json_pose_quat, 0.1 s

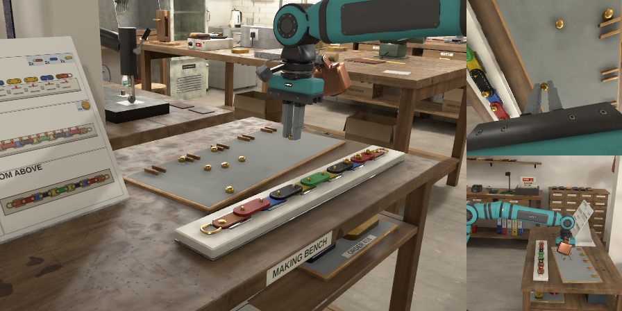R 784 -229 64, 1 0 -100, 95 -32 1, 14. Camera 512 704 333, 38 -87 -32, -91 -41 2
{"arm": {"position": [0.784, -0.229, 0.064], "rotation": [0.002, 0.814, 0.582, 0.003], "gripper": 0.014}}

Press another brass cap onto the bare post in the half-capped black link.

{"arm": {"position": [0.724, -0.183, 0.065], "rotation": [0.001, 0.813, 0.582, 0.001], "gripper": 0.000}}
